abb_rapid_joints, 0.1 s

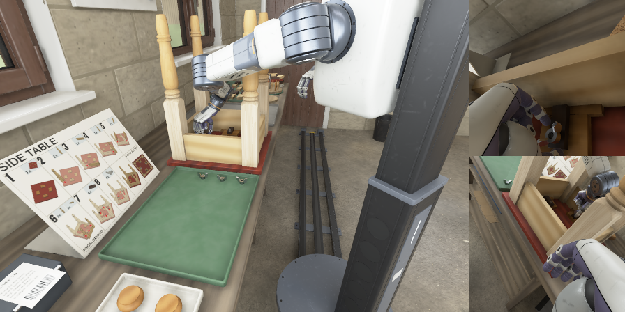R joints 30 49 -21 96 94 -91 -53, 477 -277 965, -12 7 -99, 17 98 5, 60, tips 15 9 124, 21 84 125, 4 85 126, -13 85 122, -28 87 109. L joints 72 16 -101 55 52 -87 125, 656 218 825, 0 0 -100, -24 -97 0, 20, tips 15 -23 124, 15 -71 125, 7 -44 68, -10 -41 60, -22 -40 55. Torso joints 755. Base. Camera -342 644 1284, 76 -45 -47, -52 -85 -3
T_ROB_R: MoveAbsJ [29.9,49.4,-20.6,95.8,93.7,-91.2,-53.0], vmax, fine, tool0;
T_ROB_R: g_MoveTo 59.9;
T_ROB_R: Set_thumb [15.1,9.3,124.4];
T_ROB_R: Set_index [20.9,84.0,124.9];
T_ROB_R: Set_middle [3.9,84.5,125.8];
T_ROB_R: Set_ring [-12.7,85.2,121.5];
T_ROB_R: Set_little [-27.8,86.7,109.3];
T_ROB_L: MoveAbsJ [71.7,16.1,-101.0,54.8,52.2,-86.7,125.2], vmax, fine, tool0;
T_ROB_L: g_MoveTo 19.8;
T_ROB_L: Set_thumb [15.1,-22.5,124.1];
T_ROB_L: Set_index [15.2,-70.7,124.9];
T_ROB_L: Set_middle [6.9,-43.8,67.8];
T_ROB_L: Set_ring [-9.9,-41.4,59.9];
T_ROB_L: Set_little [-21.5,-39.7,55.1];
Set_torso [755.3];
Set_base [0.0,0.0,0.0];

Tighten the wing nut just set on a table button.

T_ROB_R: MoveAbsJ [29.9,49.4,-20.5,95.9,93.7,-91.2,-53.0], vmax, fine, tool0;
T_ROB_R: g_MoveTo 60.1;
T_ROB_R: Set_thumb [15.1,8.9,124.4];
T_ROB_R: Set_index [20.9,84.2,124.9];
T_ROB_R: Set_middle [3.9,84.3,125.7];
T_ROB_R: Set_ring [-12.8,85.8,121.5];
T_ROB_R: Set_little [-27.9,86.6,109.4];
T_ROB_L: MoveAbsJ [72.5,17.8,-101.5,58.5,51.2,-85.8,123.7], vmax, fine, tool0;
T_ROB_L: g_MoveTo 20.2;
T_ROB_L: Set_thumb [14.8,-22.2,124.1];
T_ROB_L: Set_index [15.1,-70.8,124.9];
T_ROB_L: Set_middle [5.8,-43.9,73.8];
T_ROB_L: Set_ring [-9.9,-41.4,63.9];
T_ROB_L: Set_little [-21.5,-39.7,57.1];
